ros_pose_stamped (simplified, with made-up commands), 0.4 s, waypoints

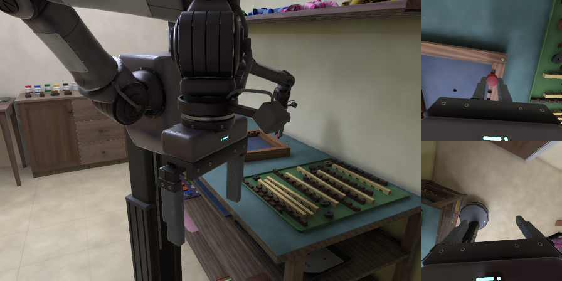R 432 -358 389, 0 0 -100, 0 -100 0, 110. L 18 748 124, 0 0 -100, 86 -52 0, 24. Base. Camera 643 -621 608, -58 74 -34, 79 62 0
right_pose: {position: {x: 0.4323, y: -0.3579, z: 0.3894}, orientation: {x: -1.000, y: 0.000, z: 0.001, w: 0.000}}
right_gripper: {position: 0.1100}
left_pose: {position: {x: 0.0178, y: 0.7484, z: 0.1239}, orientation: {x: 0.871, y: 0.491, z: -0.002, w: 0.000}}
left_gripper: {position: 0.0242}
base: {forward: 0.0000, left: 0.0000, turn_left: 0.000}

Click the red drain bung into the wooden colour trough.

right_pose: {position: {x: 0.4327, y: -0.3583, z: 0.3893}, orientation: {x: -1.000, y: 0.000, z: 0.001, w: 0.000}}
left_pose: {position: {x: -0.1372, y: 0.7326, z: 0.1096}, orientation: {x: 0.871, y: 0.492, z: -0.002, w: 0.000}}
left_gripper: {position: 0.0000}
base: {forward: -0.0001, left: 0.0001, turn_left: 0.000}
